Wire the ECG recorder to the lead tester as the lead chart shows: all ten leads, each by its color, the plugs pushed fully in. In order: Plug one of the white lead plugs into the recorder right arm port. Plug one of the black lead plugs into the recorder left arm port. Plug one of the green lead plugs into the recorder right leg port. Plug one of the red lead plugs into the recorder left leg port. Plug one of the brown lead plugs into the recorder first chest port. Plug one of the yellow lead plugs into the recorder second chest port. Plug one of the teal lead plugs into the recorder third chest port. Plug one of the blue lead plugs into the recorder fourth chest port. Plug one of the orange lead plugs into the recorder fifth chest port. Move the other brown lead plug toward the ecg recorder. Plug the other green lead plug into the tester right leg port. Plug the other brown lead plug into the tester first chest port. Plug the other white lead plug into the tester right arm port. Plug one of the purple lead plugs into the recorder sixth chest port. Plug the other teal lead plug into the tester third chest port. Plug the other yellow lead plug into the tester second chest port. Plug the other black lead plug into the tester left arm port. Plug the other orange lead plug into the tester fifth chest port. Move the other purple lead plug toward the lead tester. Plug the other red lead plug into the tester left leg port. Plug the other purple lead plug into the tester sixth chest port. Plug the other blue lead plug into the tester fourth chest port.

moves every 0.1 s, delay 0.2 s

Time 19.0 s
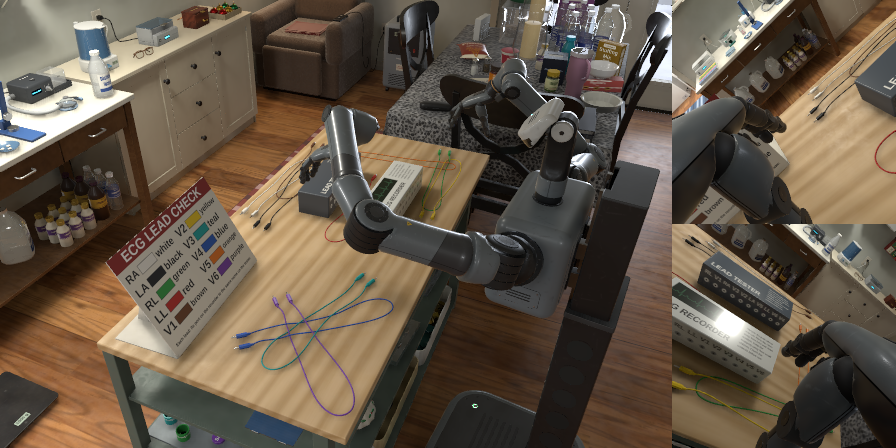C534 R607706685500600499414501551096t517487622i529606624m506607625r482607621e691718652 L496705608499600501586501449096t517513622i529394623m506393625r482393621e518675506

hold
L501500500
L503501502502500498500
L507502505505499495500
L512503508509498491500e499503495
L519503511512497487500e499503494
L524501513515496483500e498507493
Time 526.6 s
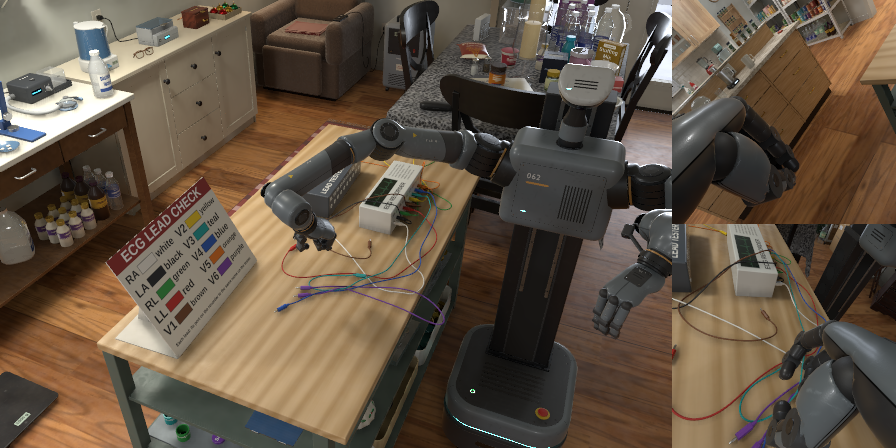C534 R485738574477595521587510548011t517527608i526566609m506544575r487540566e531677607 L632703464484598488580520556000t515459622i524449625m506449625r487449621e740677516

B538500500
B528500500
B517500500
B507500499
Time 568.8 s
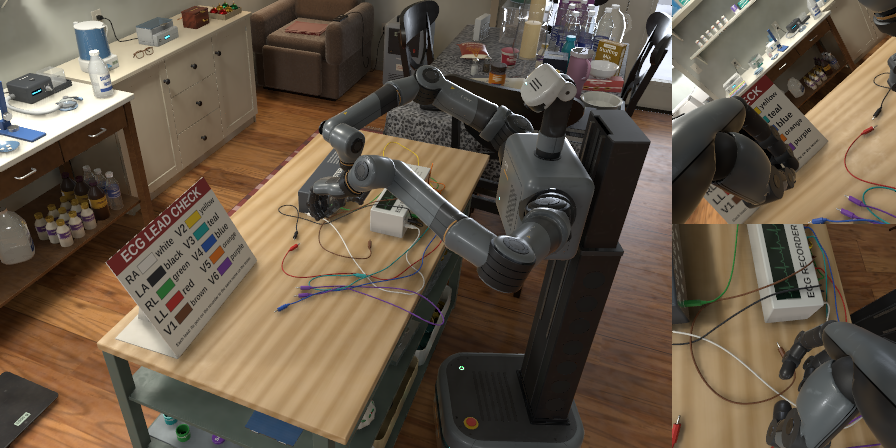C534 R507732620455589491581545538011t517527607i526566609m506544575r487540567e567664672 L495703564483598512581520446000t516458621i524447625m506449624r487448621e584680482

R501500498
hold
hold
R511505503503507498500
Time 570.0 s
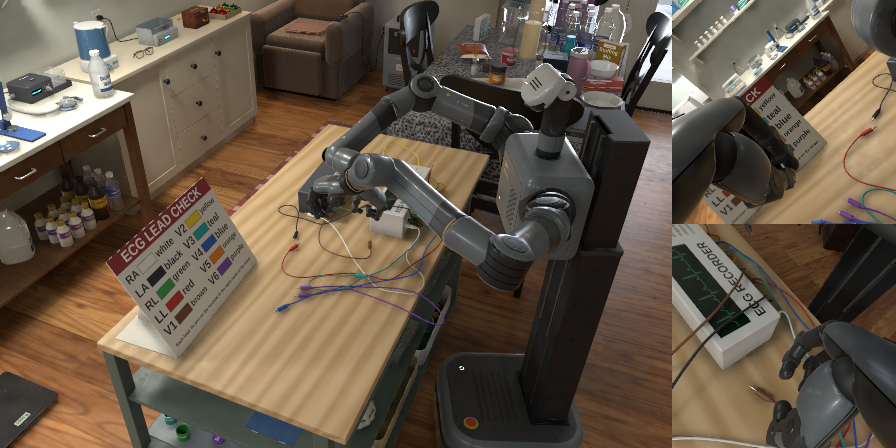C534 R524749625477594524597524496011t517527607i526566609m506544575r487540567e564672671 L495703566483598511581520445000t516458621i524447625m506449624r487448621e583680483

R499538499501513494500
R500521500500507497500
hold
R500500500
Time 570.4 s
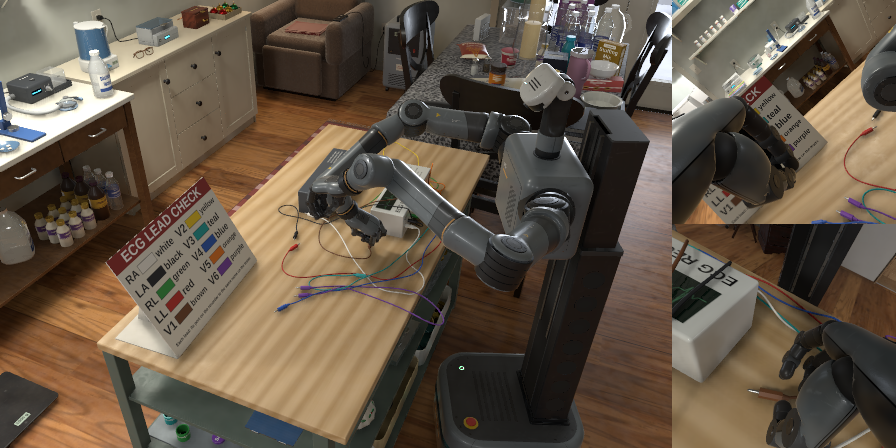C534 R525770625501594533594511466011t517527607i526566609m506544575r487540567e559689666 L494703566483598511581520445000t516458621i524447625m506449624r487448621e583680483

hold
hold
hold
hold
R500499501
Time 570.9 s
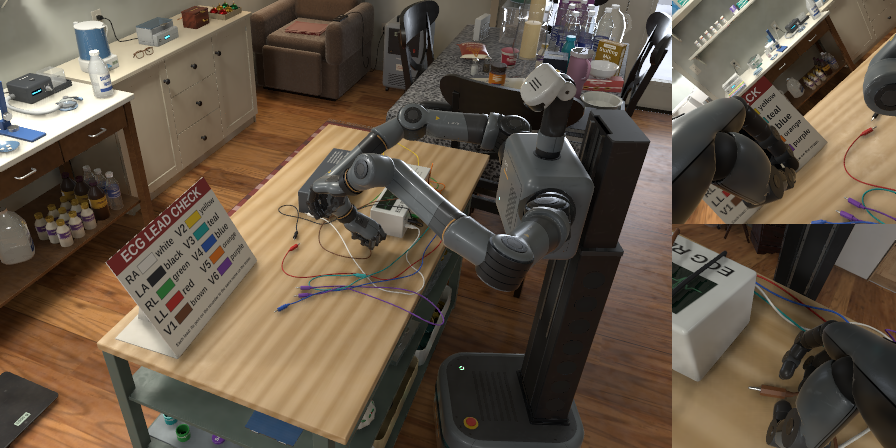C534 R525772626502595532593510464011t517527607i526566609m506544575r487540567e559691666 L494703566483598511581520445000t516458621i524447625m506449624r487448621e583680483

hold
hold
hold
R501501499e500496498
R502502499 Lt500501501
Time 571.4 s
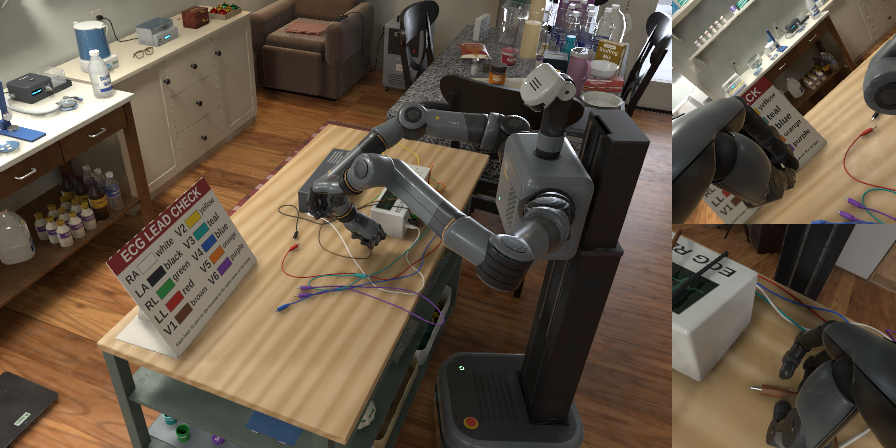C534 R525771626502595532593510464011t517527607i526566609m506544575r487540567e559690666 L494703566483598511581520445000t516458621i524447625m506449624r487448621e583680483

R503503499500501500500
R504504499
R504504499500501500500
R503504499500501500500 Lt500501500
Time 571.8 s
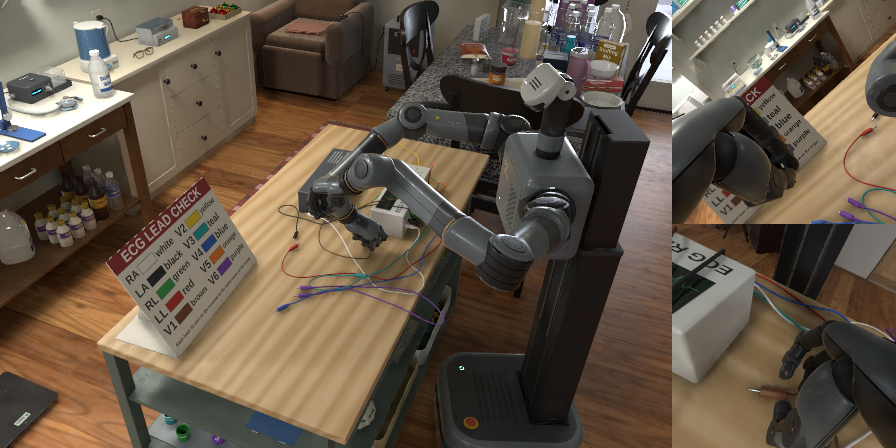C534 R526773625502595532593510464011t517527607i526566609m506544575r487540567e559690665 L494703566483598511581520445000t516458622i524447625m506449624r487448621e583680483

R501505500
R501506500
R500506500
R500505500
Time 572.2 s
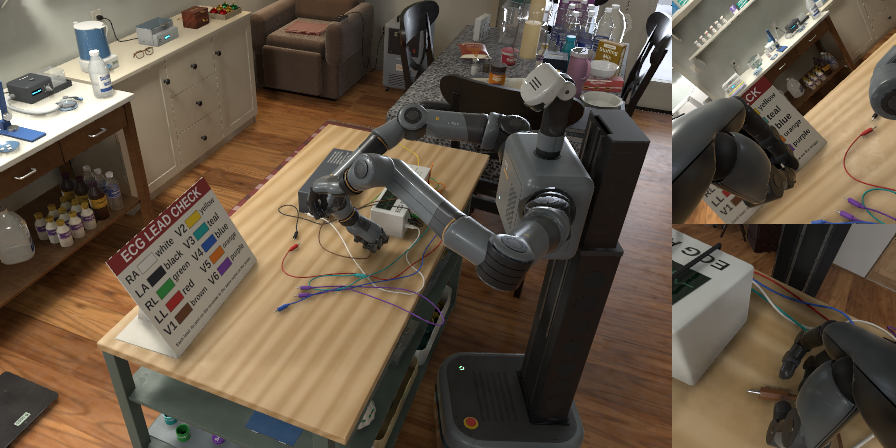C534 R527775625503595532592510463011t517527607i526566609m506544575r487540567e559691666 L494703566483598511581520445000t516458621i524447625m506449624r487448621e583680483

R500505500
R500505500
R500505500
R500505500
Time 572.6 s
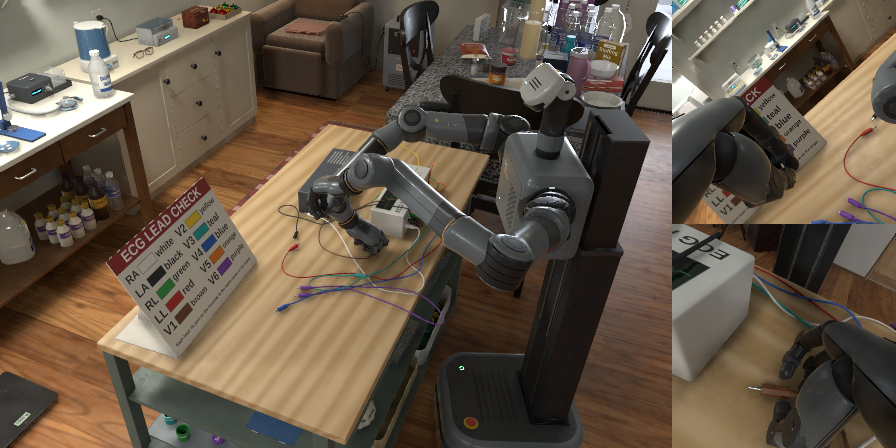C534 R527777625503595532592510463011t517527607i526566609m506544575r487540567e559692665 L494703566483598511581520445000t516458621i524447625m506449624r487448621e583680483

R500500500
hold
hold
hold
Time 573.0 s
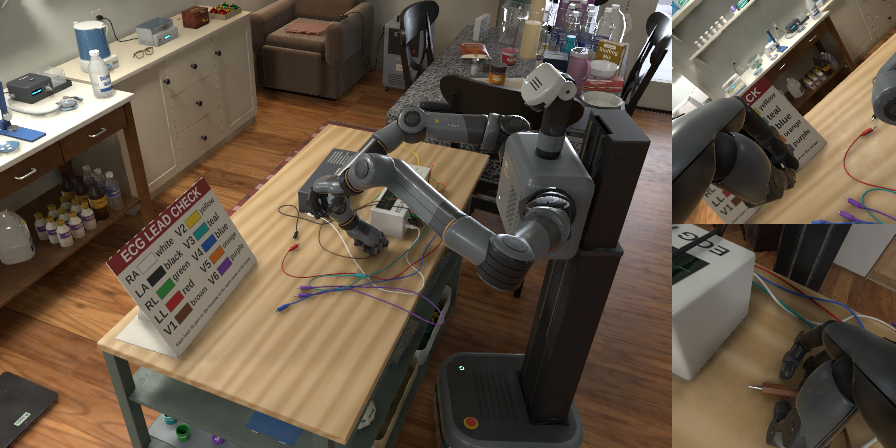C534 R527778625503595532592510463011t517527607i526565609m506544575r487540567e559693665 L495703566483598511581520445000t516458621i524447625m506449624r487448621e583680483

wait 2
Rt500502500i500498500
Rt500505500i499495500
hold
Ri499495500
Ri499495500
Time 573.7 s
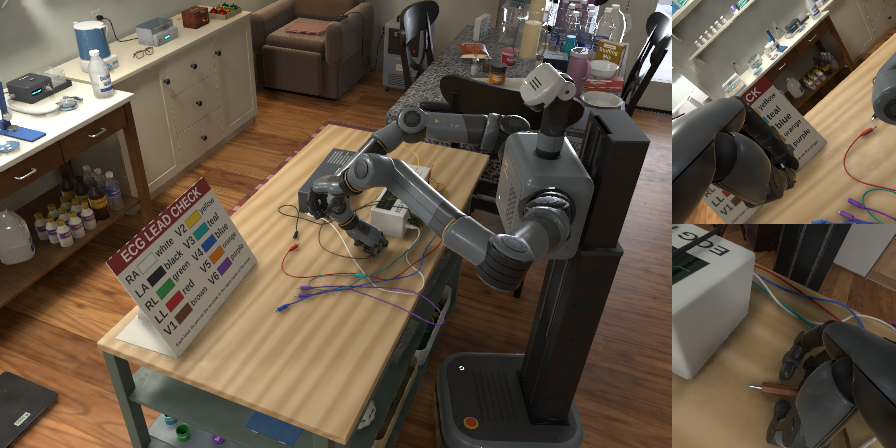C534 R527778625503595532592510463010t517528608i526564609m506544575r487540567e559693665 L494703566483598511581520445000t516458621i524447625m506449624r487448621e583680483

Rt500501500i499495500
Rt500502500i499495500
Rt500499500i500499500
R500500501t501505497i500495496m500500499r500500499
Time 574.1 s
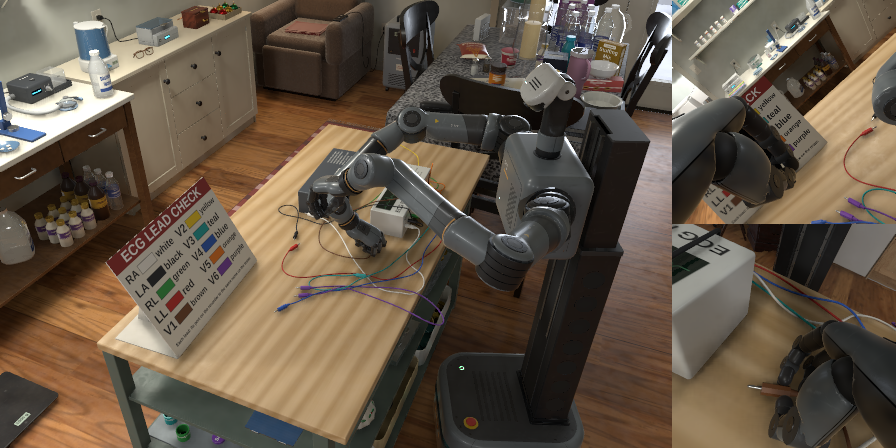C534 R527778625503595532592510463002t517532608i525557609m506544575r487540567e559693665 L494703566483598511581520445000t516458621i524447625m506449624r487448621e583680483

R500501501t502512494i499490493m500500497r500500497
Rt503516492i499487491
Rm500500497r500500497
R501501500t503513494i499487493m500500497r500500497
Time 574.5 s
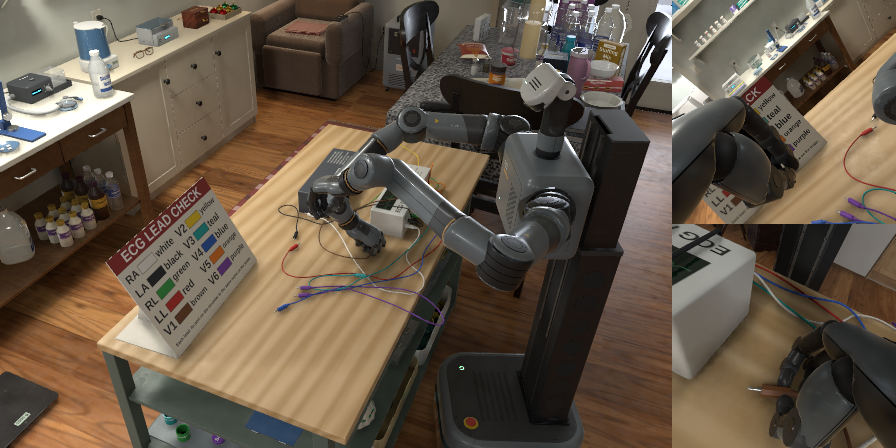C534 R527778625503595532592510463000t517533607i525555608m506544574r487540566e559693665 L494703566483598511581520445000t516458621i524447625m506449624r487448621e583680483

Rt502509497i499491496m500500497r500500497
R500502501t502506498i499494497m500500497r500500497
R500502501t502508497i499493496m500500497r500500497
Rt503509496i499491495m500500497
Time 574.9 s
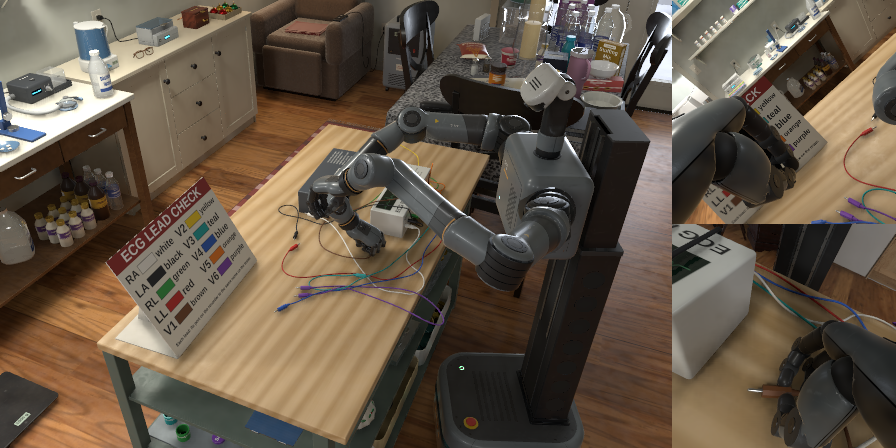C534 R527778625503595532592510463000t516534607i525555608m506544570r487541562e559693665 L494703566483598511581520445000t516458621i524447625m506449624r487448621e583680483

R500501501t503511495i499489494m500500497r500501497
Rt503513494i499488493m500500497
Rt504514493i499487491
Rt504515493i499486491m500501498r500501499
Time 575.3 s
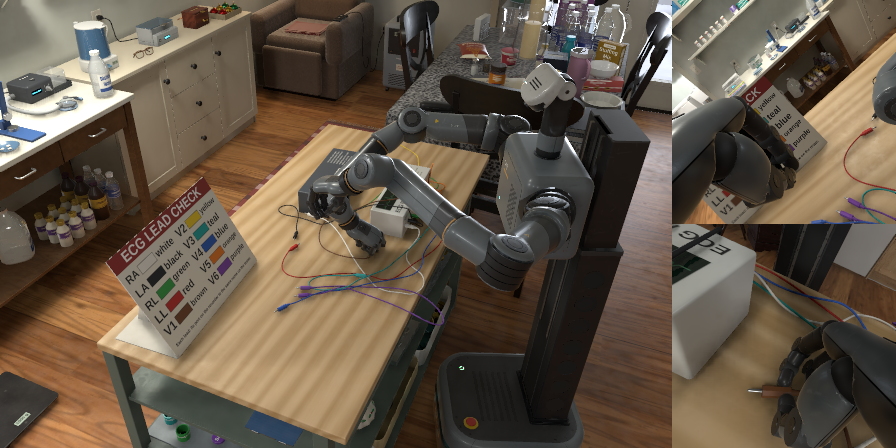C534 R527778625503595532592510463000t516534607i525555608m506544566r487541558e559693665 L494703566483598511581520445000t516458621i524447625m506449624r487448621e583680483

hold
hold
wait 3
R500486500
R500471500500497501500
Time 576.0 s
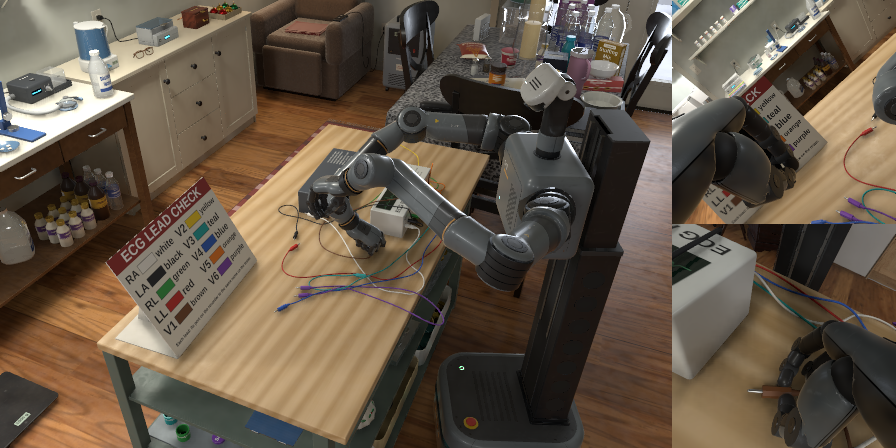C534 R527778625503595532592510463000t516535607i525554608m506545563r486542556e559693665 L494703566483598511581520445000t516458621i524447625m506449624r487448621e583680483

R501457500500490504500t504513494i499487492r500501500
R502449500500483507500t503509496i499491494
R501444498500479508500t503507497i499493496
R499446496499477508500t503509496i499491495
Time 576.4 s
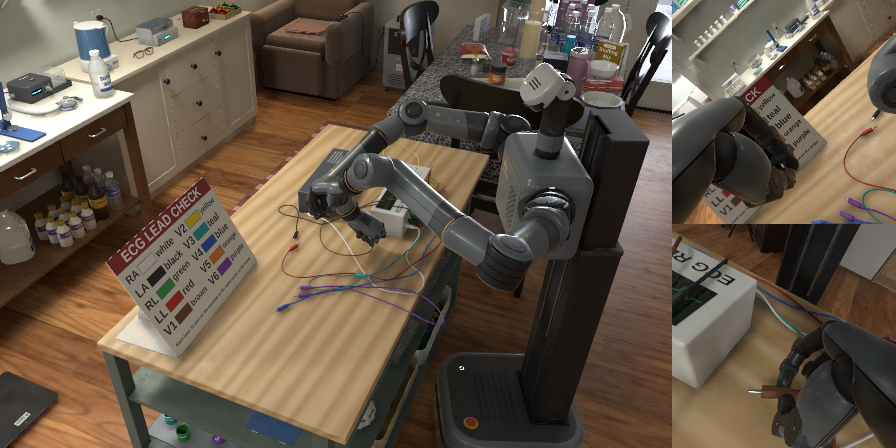C534 R527767626498595532594513469000t516535607i525554608m506545563r486543556e560685668 L494703566483598511581520445000t516458621i524447625m506449624r487448621e583680483

R493458491499479508500t504510495i499490493
R489472488499483506500t504512494i499489492
R492486491499490503500t504511495i499489493
Rt503507497i500493496
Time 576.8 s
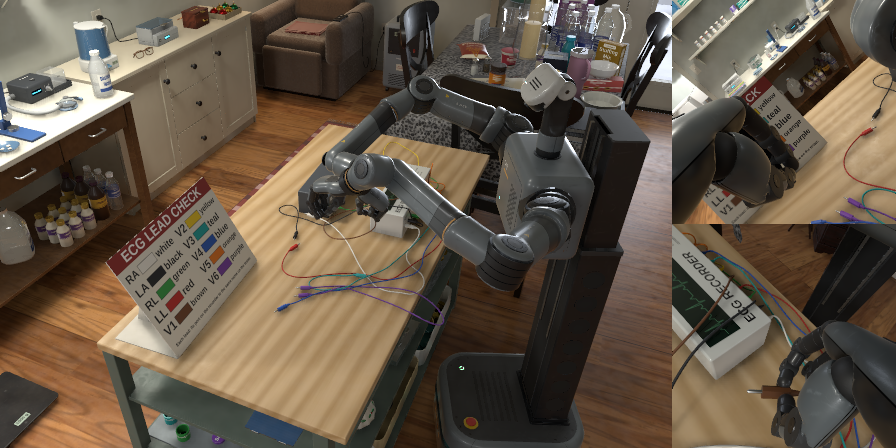C534 R525745623476593526597525500000t516534607i525554609m506545563r486543556e564670669 L495703566483598511581520445000t516458621i524447625m506449624r487448621e583680483

Rt503506497i500494496
R500500500
hold
B500500495
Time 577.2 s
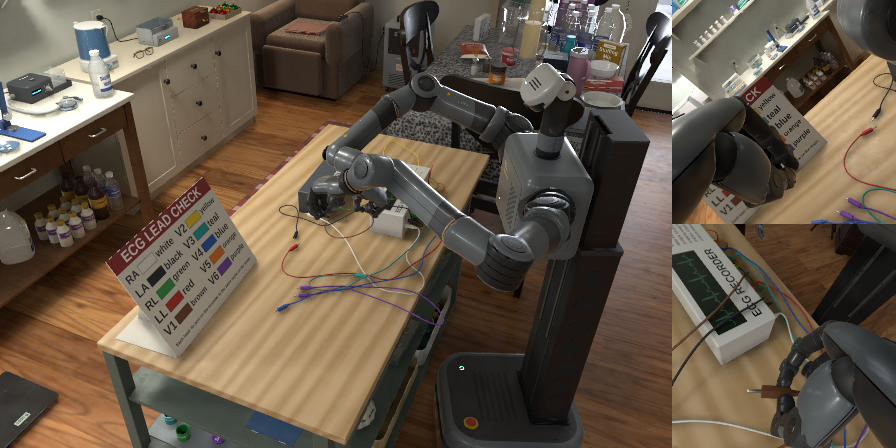C534 R523741621471593523596528508000t517534607i525555609m506545563r486543556e564668668 L494703566483598511581520445000t516458621i524447625m506449624r487448621e583680483

B500500482
R500500501 L500500501 B500500463
R500501503 L500500503 B500500447
R500501504 L500500505 B500500439
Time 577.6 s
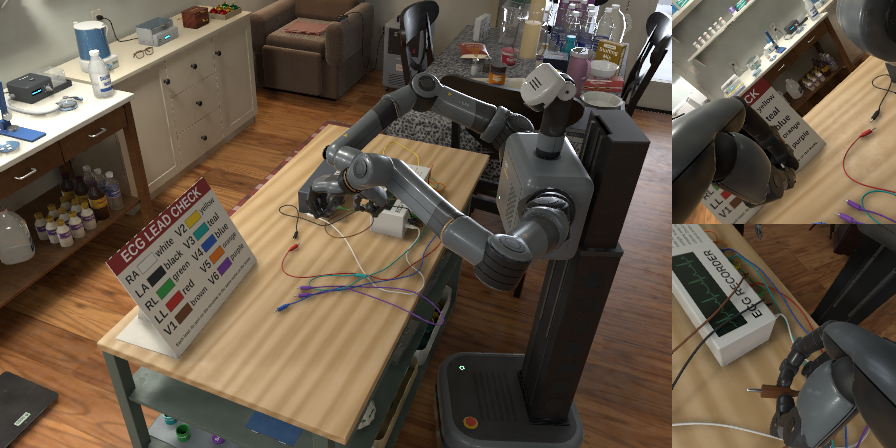C534 R524741623471593524596528507000t517534607i525555608m506545563r486543556e566668669 L494703568484598512580520444000t516458621i524447625m506449624r487448621e581680484

R501500503 B500500440
B500500449
B500500463
R500499497 L500499497 B500500482
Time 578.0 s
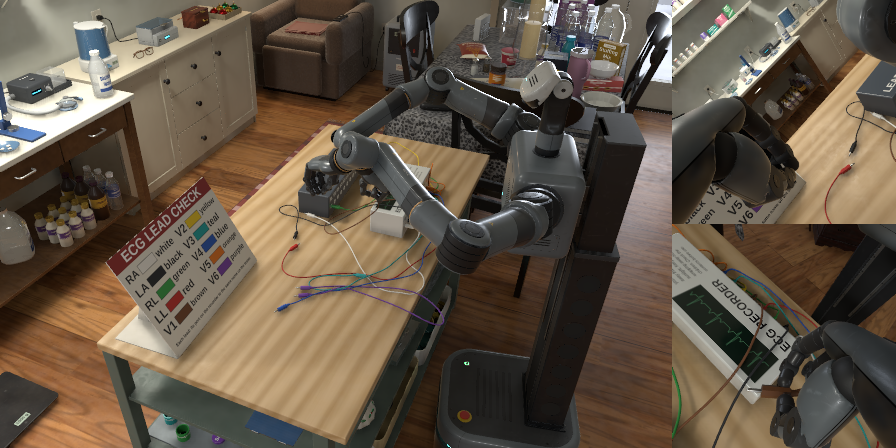C534 R530742645476593528596528490000t517534607i525555608m506545563r486543556e580668682 L492703596486598514570520431000t516458621i524447625m506449624r487448621e563680497

hold
R499500497 L500500497
hold
hold
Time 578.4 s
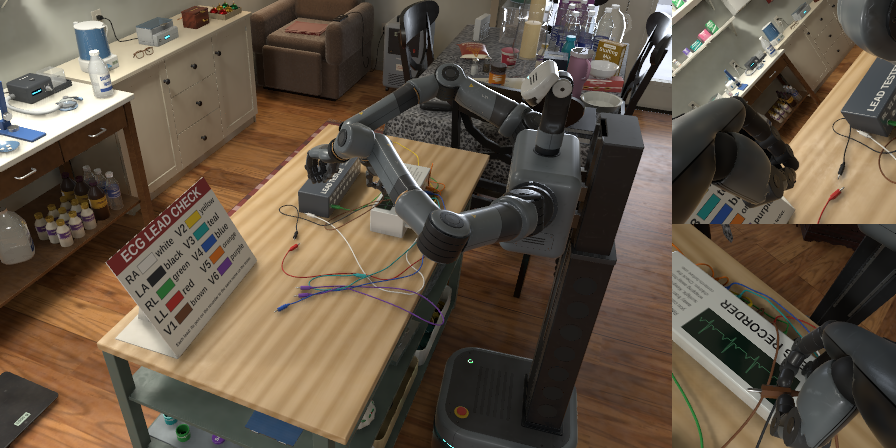C534 R535742653478593530595528483000t517534607i525555608m506545563r486543556e586668687 L492703607487598515564520426000t516458621i524447625m506449624r487448621e557680504

hold
hold
hold
R489496493499493503500
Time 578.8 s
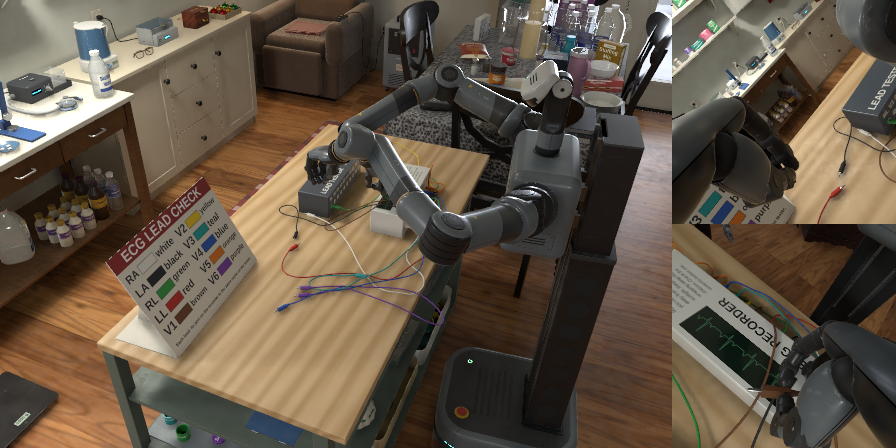C534 R534742652478593530595528484000t517534607i525555608m506545563r486543556e586668687 L492703606487598515565520426000t516458621i524447625m506449624r487448621e557680503

R477492485499484506500
R467493480498477508500
R460497480496473510500t502508497i499493496 L500501502
R458498497495471510500i499492496 L499505514
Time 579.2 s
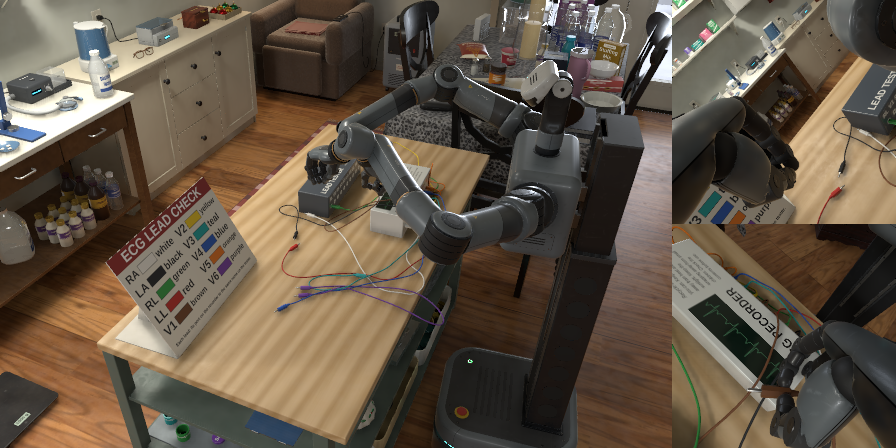C534 R529740649471592526595532494000t517534607i525555608m506545563r486543556e584668684 L492703606487598515565520426000t516458621i524447625m506449624r487448621e557680503

R463498520494470510500t503510496i499491495 L498511529500501500500
R480499544492470510500t503512494i499489493 L498518543501504501500
R497503560491470509500t503514494i499488492 L498524551501507501500
R506512561491473507500t504515493i499487491 L498527555502509502500
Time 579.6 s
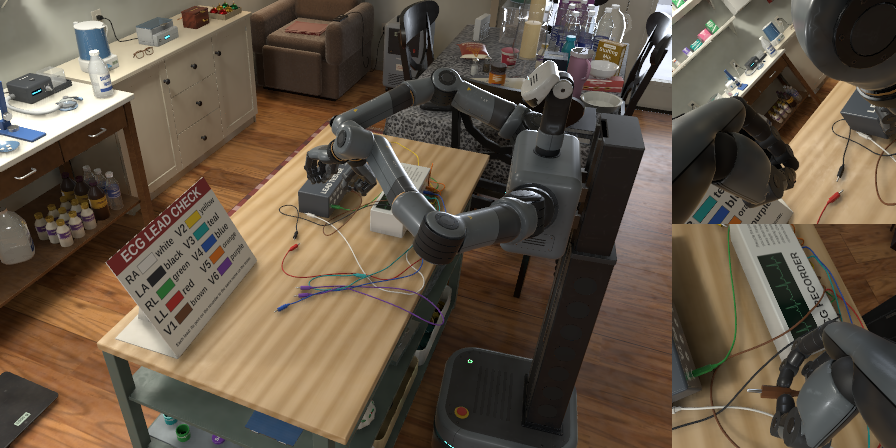C534 R511739646452588502584545530000t517534607i525554609m506545563r486543556e583669682 L492705612487598516564520426000t516458621i524447625m506449624r487448621e554681507

R507523552492476505500t504515492i499486490 L497528556503510502500e481515539
R504531533494482503500e521515526 L496529553503511502500
R501532516496488502500t504513493i499487491 L496530552503511502500
R500520505498494501500t503509496i499491494 L497532551503511502500
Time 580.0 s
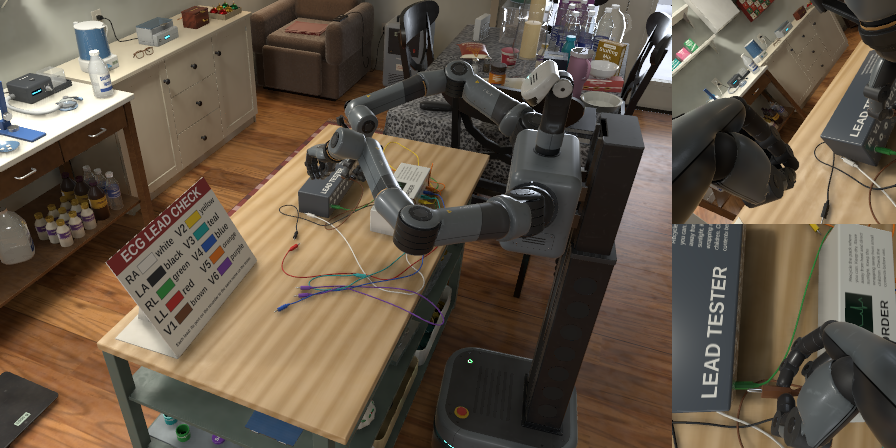C534 R511744670448580470561559553000t516535607i525555609m506545563r486543556e598672703 L491717636488597519554523419000t516458621i524447625m506449624r487448621e544688523

Rt503507497i499493496 L498534550503511502500
Rt503506497 L501535549503510502500
R501499501 L503535544503509501500
R501499501 L504533535502507501500
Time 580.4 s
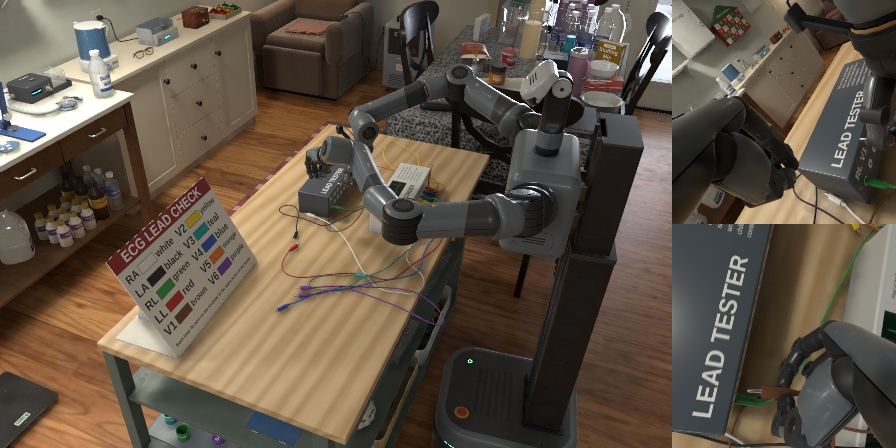C534 R512753674451578461554562557000t516534607i525555609m506545563r486543556e600676707 L489730658489596524539526412000t516458621i524447625m506449624r487448621e539696543

L503528524502504501500
L502516512
L501505503
hold
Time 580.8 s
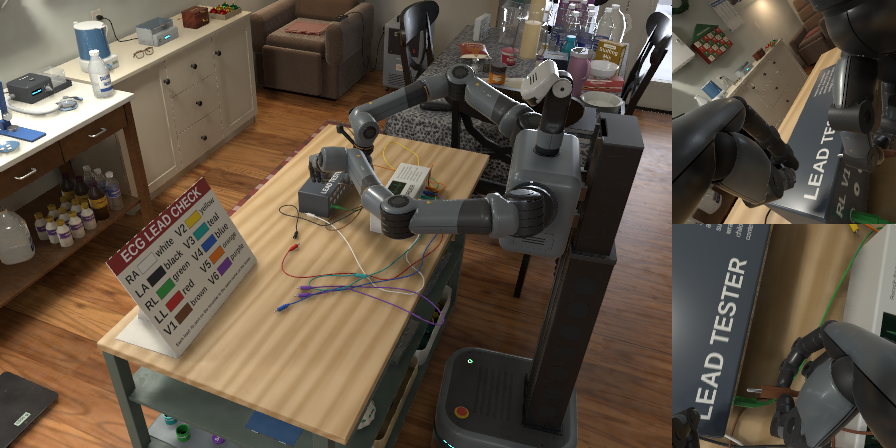C534 R512752674451578461554562557000t517534607i525554609m506545563r486543556e600676707 L490745674491596528529529409000t516458621i524447625m506449624r487448621e540704558

hold
hold
hold
R500508500500501500500 L499507499499501500500
R499516499 L499513498
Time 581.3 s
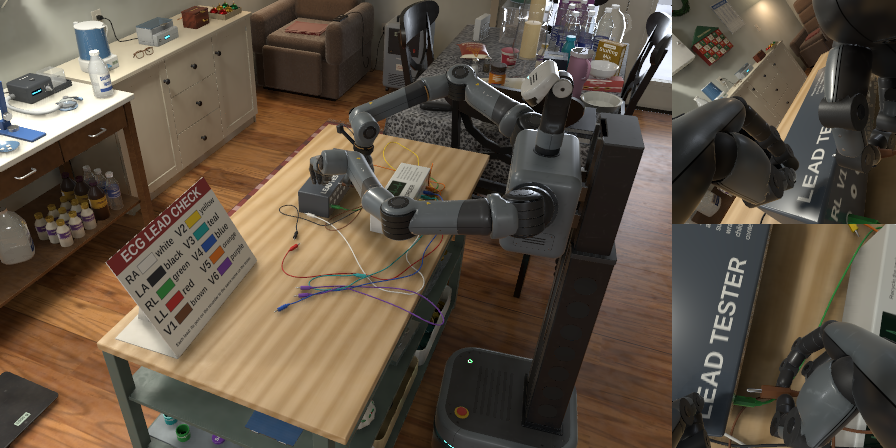C534 R512752674451578462554562557000t517534607i525554609m506545563r486543556e600676707 L491746675491595528529530409000t516458621i524447625m506449624r487448621e540705559

R499520500500502500500 L500515499500501500500
R499519500500503501500 L500513499
R499517499499502501500 L500510499t500500501
R499515499499502501500 L500509499e500499500
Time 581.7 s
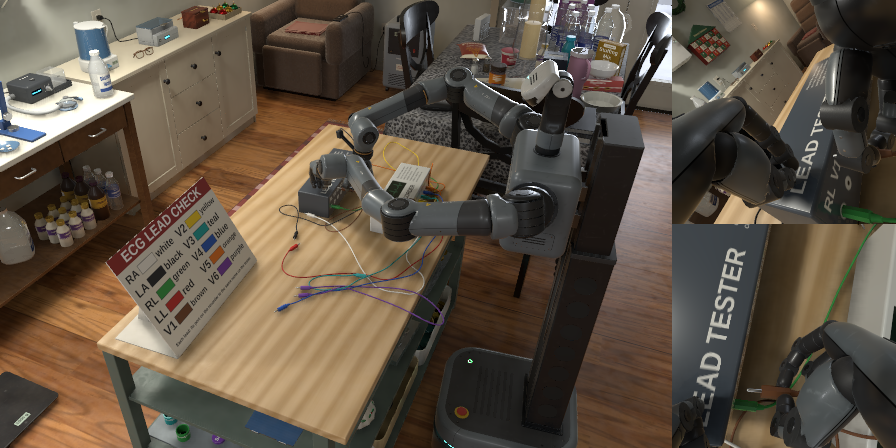C534 R511758674450578462555562556000t517534607i525554609m506545563r486543556e599678707 L490750675491596528528529409000t516458621i524447625m506449624r487448621e541707559

R499515501 L500511499t501492497i499508497m500504498e500500500
R498514502500502500500 L500512500t503483492i499514494m500507496e501505500
R497512502500503500500 Lt504479489i499518492m500509495e501505501
R497510501
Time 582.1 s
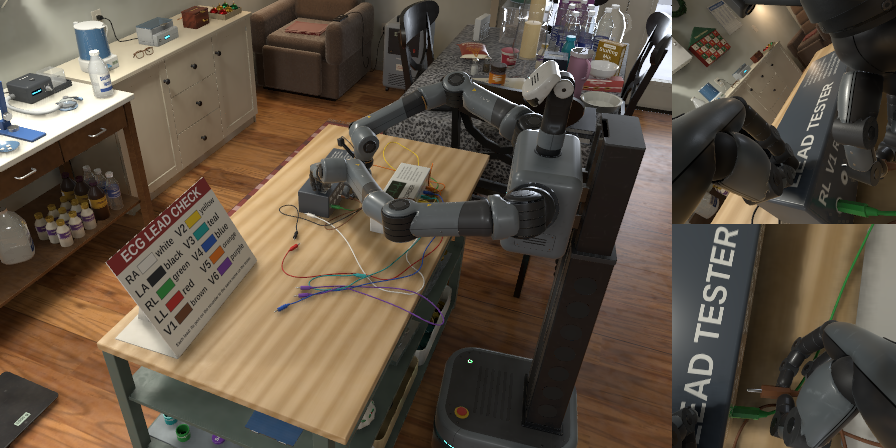C534 R511765674448577463556563554000t517534607i525554609m506545563r486543556e597682706 L490752674491595529528530409000t516455621i524446625m506448625r487448621e541707559

R496507501499501500500 L500511500t504479490
R496506501
R495503502 Li499517492
R495502502 Lt505479490
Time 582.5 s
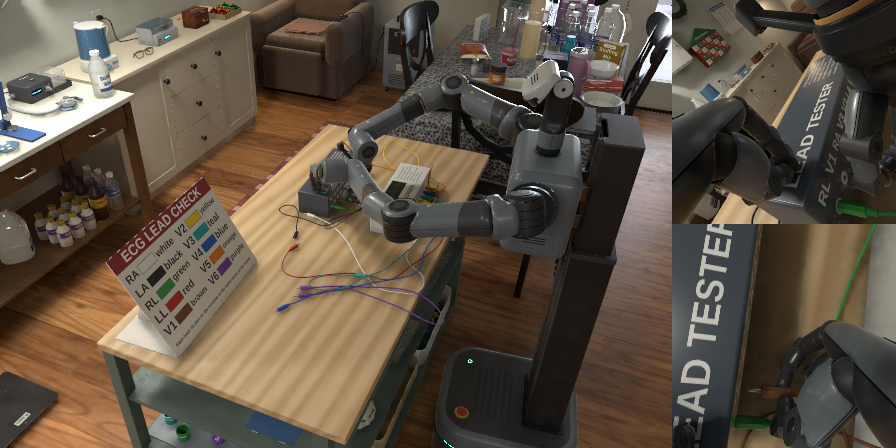C534 R510769674447577465557563552000t517534607i525554609m506545563r486543556e596684706 L490752674490595529527531409000t516453620i524448625m506449624r487448621e541707559

R495501502
R495501502
R496501502
Rt503508497i499492495
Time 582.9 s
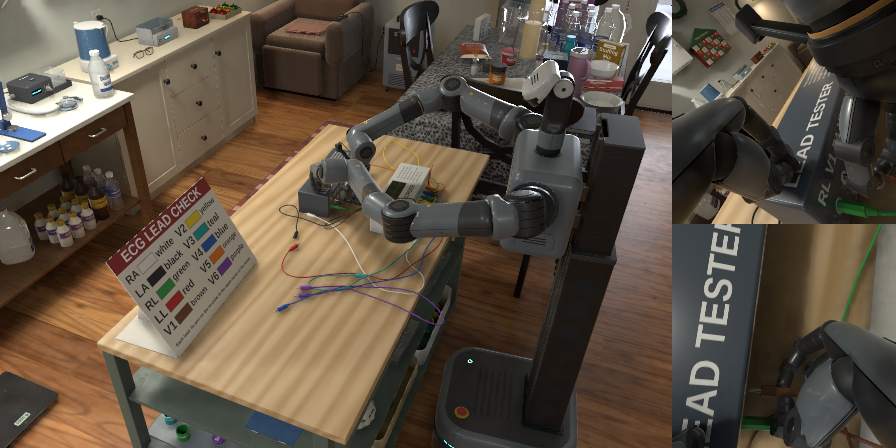C534 R509769674447577465557564552000t517534607i525554609m506545563r486543556e595685705 L490752674490595529527531409000t516453620i524448625m506449624r487448621e541707559

Rt503510496i499490494
Rt504512495i499489493
Rt504514493i499487491
R500501501t505515492i499486490
R504500500500501501500
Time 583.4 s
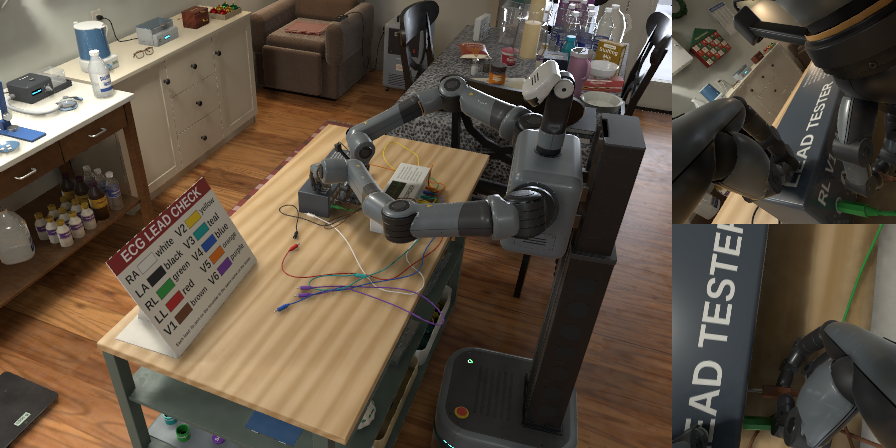C534 R508769675447577465557564552000t516534607i525555608m506545563r486543556e595685705 L490752674490595529527531409000t516452620i524448625m506448624r487448621e541707559

R508500498t504514493i499487491 L500511500
R510498496t503509496i499491494
R513494495t503506498i499494496
R515492494
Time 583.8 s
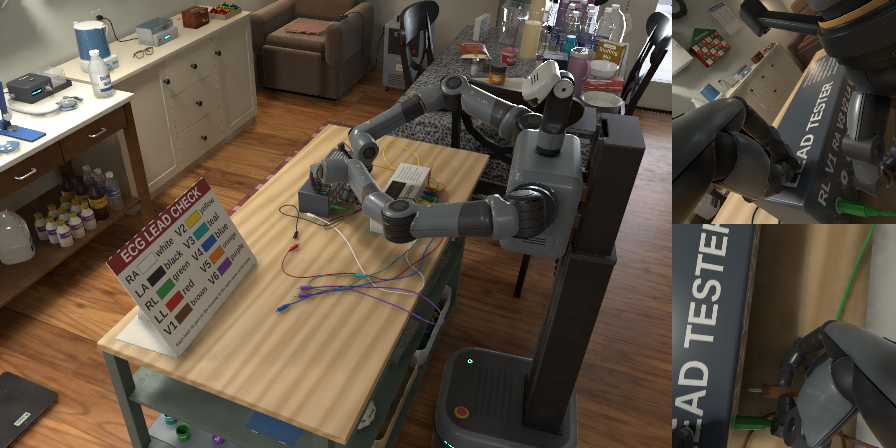C534 R511769674445576465557564551000t516534607i525554608m506545563r486543556e597684706 L490752674490595529527531409000t516452620i524448625m506448624r487448621e541707559

R510494496
R503499499
hold
hold
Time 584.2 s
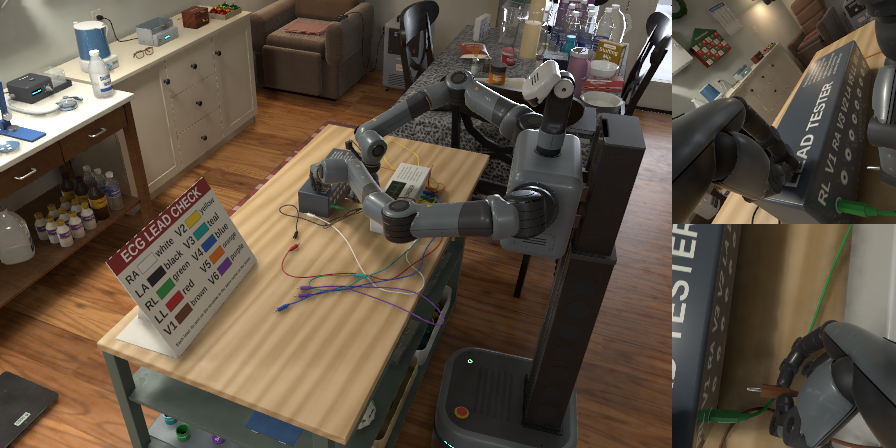C534 R517766672445576465557564551000t517534607i525555608m506545563r486543556e600681708 L490752674490595529527531409000t516452620i524448625m506448624r487448621e541707559

hold
hold
R498502501
R497503501
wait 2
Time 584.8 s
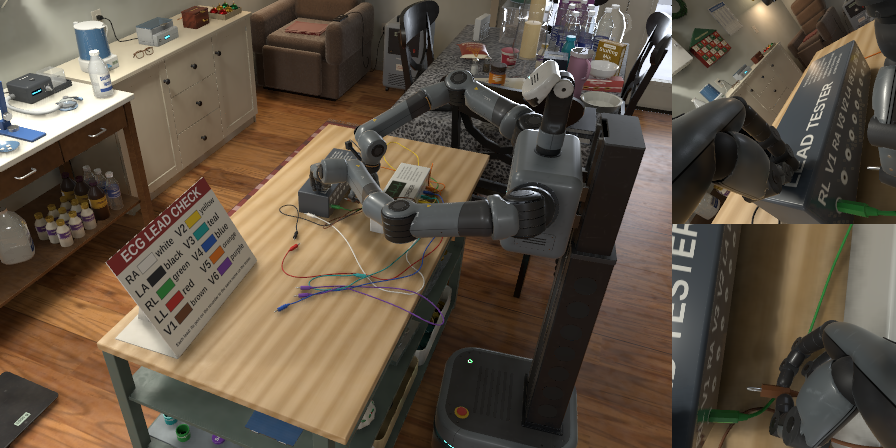C534 R516766672446576465557564551000t517534607i525555608m506545563r486543556e600681708 L490752674490595529527531409000t516452620i524448625m506448624r487448621e541707559

hold
R494506503500499499500
R489510506500497499500
R487510506501497499500
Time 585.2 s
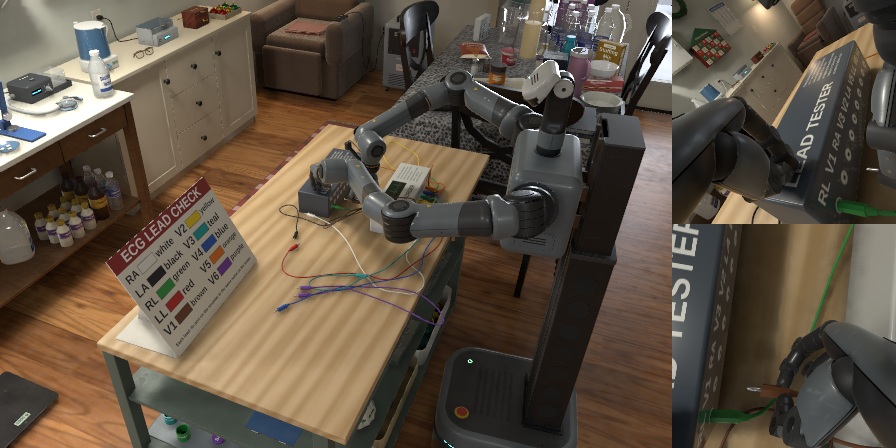C534 R516767672446576465557564551000t517534607i525555608m506545563r486543556e600681708 L490752674490595529527531409000t516452620i524448625m506448624r487448621e541707559

R488507506501497499500
R491505505
R493504504
R494502503
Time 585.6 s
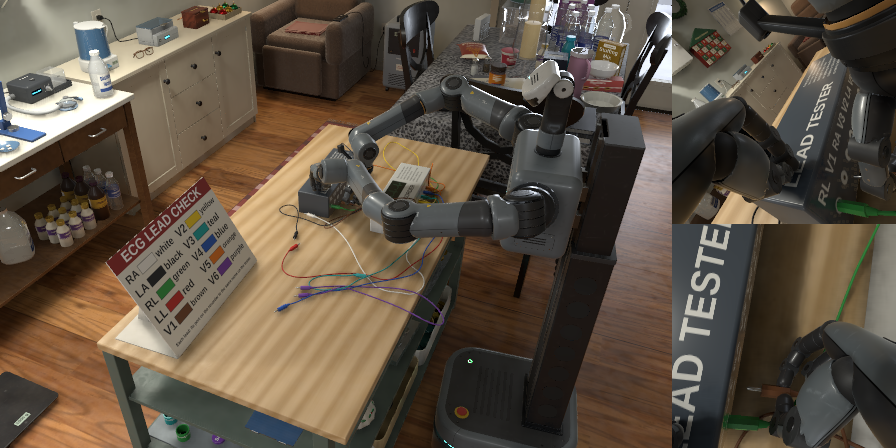C534 R511770674449578463556563555000t517534607i525555608m506545563r486543556e596684706 L490752674490595529527531409000t516452620i524448625m506448624r487448621e541707559

R494501502
R494501502
R495502503
R496501502
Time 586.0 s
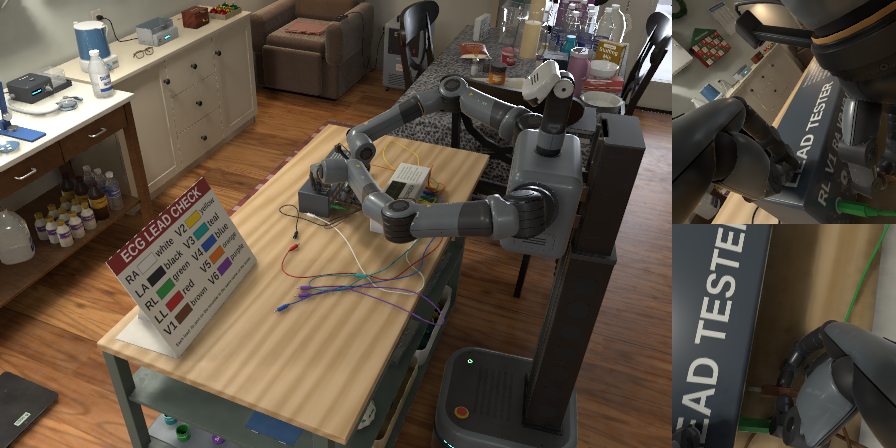C534 R509770675449578463556563555000t517534607i525555608m506545563r486543556e595686705 L490752674490595529527531409000t516452620i524448625m506448624r487448621e541707559

hold
hold
hold
R497501501 L500513500
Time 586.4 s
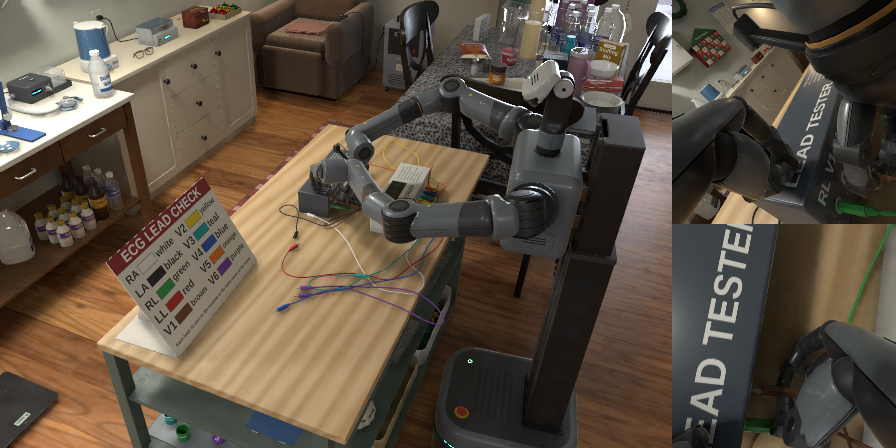C534 R508770675449578463556563555000t517534607i525555608m506545563r486543556e595686705 L490752674490595529527531409000t516452620i524448625m506448624r487448621e541707559

R495501501 L500515500
R493502501t502508496i499492495 L500516499
R491502502t502510495i499491494 L500517499
R490502503t503511495i499489494
R490502503t504513494i499488492
